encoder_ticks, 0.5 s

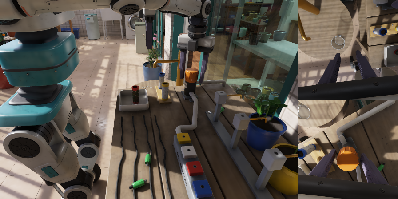R joints 94 -9 -118 32 -63 78 164, 598 -9 87, 0 0 -100, 81 -59 0, 72. L joints 99 46 -94 107 -83 91 -119, 440 196 174, 0 0 -100, 0 -100 0, 44. Torso joints 384. Camera 361 -684 401, 7 85 -52, 100 -9 -1
3113,1945,701,2415,1329,2937,3908,72,3179,2570,981,3268,1105,3079,697,44,384

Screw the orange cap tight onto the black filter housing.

3195,1983,726,2488,1344,2983,3922,72,3179,2569,981,3268,1105,3079,698,44,384
